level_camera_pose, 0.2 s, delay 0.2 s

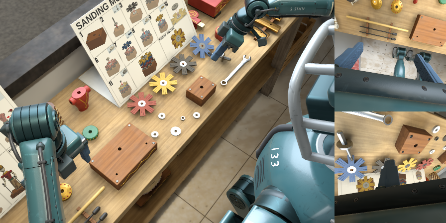R 168 857 789, -46 88 -13, -13 -22 -97, 0. L -203 698 302, 0 100 0, 63 0 78, 110. Base. Camera 952, 1 83 56, 100 -2 0
R542714447454588487487478403000 L449675326500600500563500578110 B500500500

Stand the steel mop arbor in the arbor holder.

R542714453474596486477480405032
